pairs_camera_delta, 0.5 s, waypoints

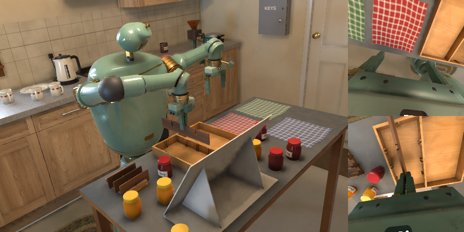R 41 46 1261, 10 91 40, 72 -34 61, 4. L 214 -140 1509, 9 91 40, -72 34 -61, 110. Base. Camera 716, -9 -91 -40

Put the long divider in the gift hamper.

R: position x=+8 y=+54 z=+23 rotation rx=+0.5 ry=-0.1 rz=+0.0 grip=-4 | L: position x=+0 y=+0 z=+0 rotation rx=+0.1 ry=+0.0 rz=+0.0 | base forward=+0 left=+0 turn_left=+0.0
